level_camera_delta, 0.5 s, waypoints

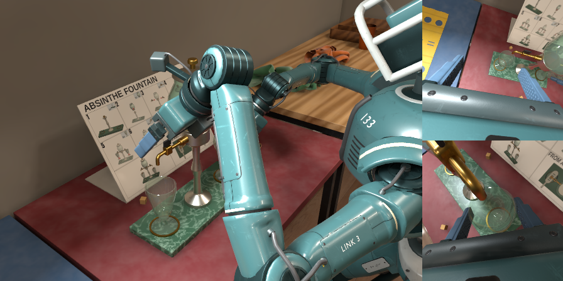R 36 567 953, -66 71 -26, -39 -2 92, 75. L -92 350 611, -53 75 39, 58 -2 82, 102. Base. Camera 709, -1 51 86, 100 1 0

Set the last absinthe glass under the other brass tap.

R500506500500500499527 L500500500 B500500500
